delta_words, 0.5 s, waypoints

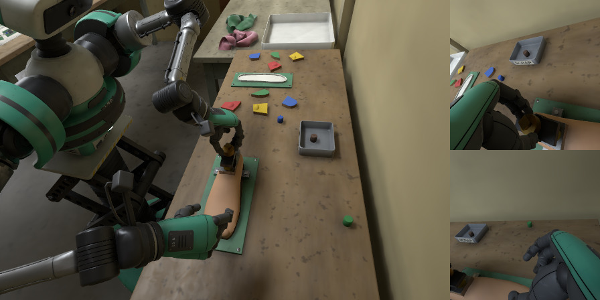R -77 450 288, 18 64 75, 97 0 -23, 33, tips 15 14 124, 15 79 126, 6 44 74, -10 40 66, -21 40 59. L -45 479 493, -2 100 0, -84 -1 -54, 23, tips 14 -27 124, 23 -65 126, 5 -63 125, -10 -43 56, -22 -42 51. Base. Camera 595, -8 70 71, 99 11 0

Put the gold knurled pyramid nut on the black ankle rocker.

R right 1 tipaway 0 open 1t500500500m500500500r500500500l500500500 L right 1 up 1 near 1 tipnear 1 cw 69 tipright 1 close 15t504483495i499511497m500505498r500500500l500500500 B501500500
